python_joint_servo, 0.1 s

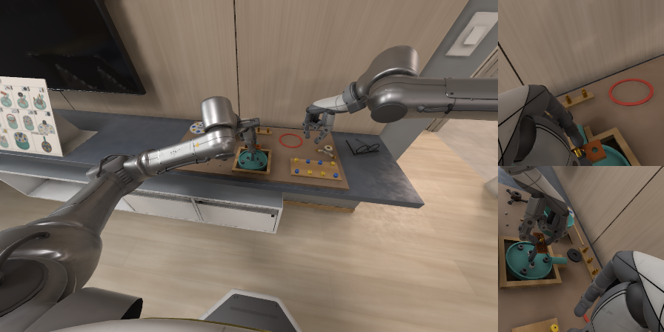R joints 95 70 -83 126 82 -48 36, 597 -121 169, 0 0 -100, 69 73 0, 7, tips 16 34 134, 17 67 135, 6 47 80, -11 44 71. L joints 52 42 -46 128 36 -90 84, 615 68 96, 8 -31 -95, -100 -2 -7, 7, tips 17 -34 123, 18 -68 124, 7 -47 73, -10 -45 64. Torso joints 540. Base. Head 9 45. Camera 135 12 481, 69 11 -71, 15 -99 0
right.servo_j([1.656, 1.228, -1.455, 2.191, 1.437, -0.841, 0.624])
right.gripper.move(0.007)
right.move_thumb(0.016, 0.034, 0.134)
right.move_index(0.017, 0.067, 0.135)
right.move_middle(0.006, 0.047, 0.080)
right.move_ring(-0.011, 0.044, 0.071)
left.servo_j([0.908, 0.733, -0.805, 2.239, 0.626, -1.568, 1.464])
left.gripper.move(0.007)
left.move_thumb(0.017, -0.034, 0.123)
left.move_index(0.018, -0.068, 0.124)
left.move_middle(0.007, -0.047, 0.073)
left.move_ring(-0.010, -0.045, 0.064)
torso.move(0.540)
base.move(0.000, 0.000, 0.000)
head.move(0.154, 0.789)

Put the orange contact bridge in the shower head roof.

right.servo_j([1.658, 1.229, -1.454, 2.190, 1.440, -0.843, 0.623])
left.servo_j([0.870, 0.734, -0.842, 2.226, 0.574, -1.521, 1.466])
left.gripper.move(0.000)
left.move_thumb(0.017, -0.038, 0.122)
left.move_index(0.018, -0.065, 0.123)
left.move_ring(-0.010, -0.045, 0.065)
torso.move(0.539)
base.move(0.000, 0.000, 0.001)
